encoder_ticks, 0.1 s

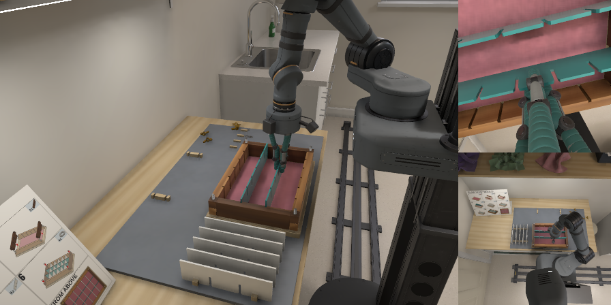R joints 59 -98 37 134 -6 10 9, 353 33 89, 1 -1 -100, 50 -86 1, 9. Torso joints 875. Base. Camera 206 933 671, 29 -82 -50, -95 -31 -3
2724,930,2471,3576,1983,2159,2155,9,875,0,0,2048

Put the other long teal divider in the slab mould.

2728,926,2495,3570,1982,2138,2167,0,875,0,0,2048
